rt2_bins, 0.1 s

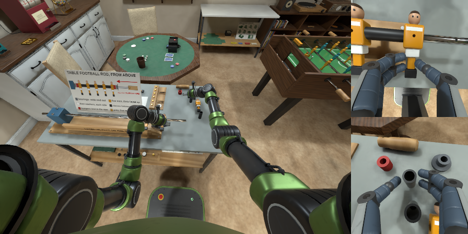R 837 -60 827, 68 18 -71, 25 -97 0, 33, tips 0 -25 145, 12 24 146, -12 25 147. L 499 116 879, 31 -4 -95, -2 -100 4, 15, tips 0 18 145, 12 -15 145, -12 -13 146. Base. Camera 106 5 1543, 57 4 -82, 6 -100 0

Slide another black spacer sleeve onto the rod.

0 128 128 128 128 128 128 190 128 128 128 128 128 128 128 128 128 128 140 128 128 128 128 254 128 128 128 128 128 128 128 128 128 128 128 128
